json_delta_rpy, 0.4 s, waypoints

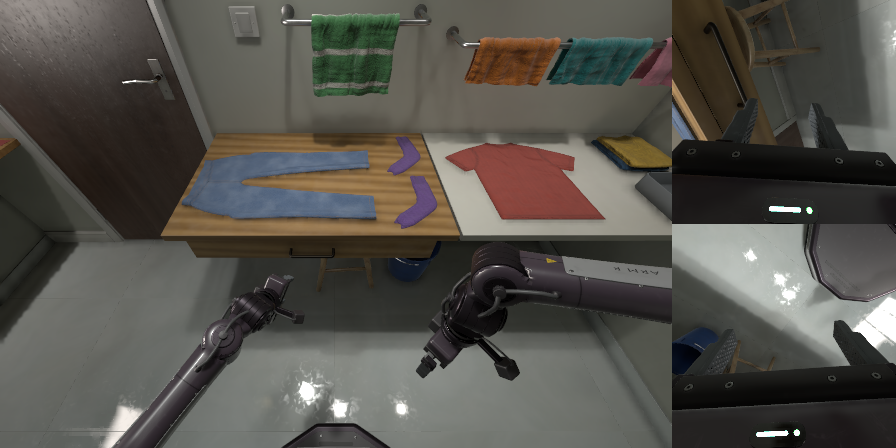R 323 -222 806, 0 1 -100, -65 76 1, 110. L 514 145 726, 66 -16 -74, -65 38 -66, 58. Base. Head 0 48. Camera 133 -1 1428, 67 0 -74, 0 -100 0

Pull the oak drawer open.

{"right": {"position": {"x": 5.1, "y": -61.3, "z": 15.5}, "rotation": {"roll": -0.2, "pitch": -0.4, "yaw": 8.8}}, "left": {"position": {"x": 54.4, "y": -44.6, "z": -0.1}, "rotation": {"roll": -7.8, "pitch": -6.5, "yaw": 14.4}, "grip": 0.44}}
